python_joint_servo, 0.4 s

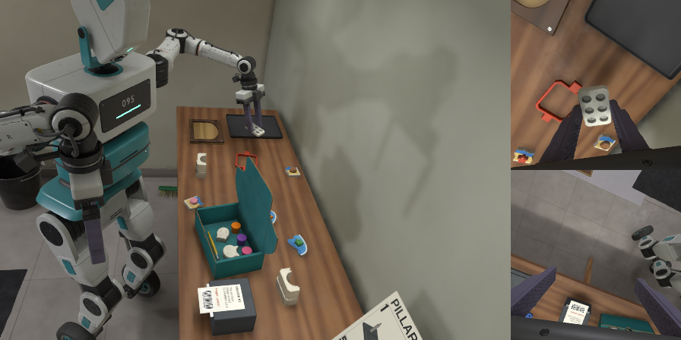R joints 149 65 -124 101 116 -107 -18, 383 -377 357, 0 0 -100, -77 64 0, 128. L joints 89 116 -95 109 92 -68 -21, 302 577 125, 28 -2 -96, 24 97 5, 45. Torso joints 377. Base. Camera 850 -768 955, -29 76 -59, 89 44 13
right.servo_j([2.608, 1.138, -2.162, 1.766, 2.028, -1.862, -0.306])
right.gripper.move(0.128)
left.servo_j([1.561, 2.018, -1.659, 1.904, 1.601, -1.194, -0.371])
left.gripper.move(0.045)
torso.move(0.377)
base.move(0.000, 0.000, 0.000)

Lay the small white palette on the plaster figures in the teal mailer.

left.servo_j([1.559, 1.932, -1.639, 2.167, 1.525, -1.269, -0.119])
left.gripper.move(0.041)
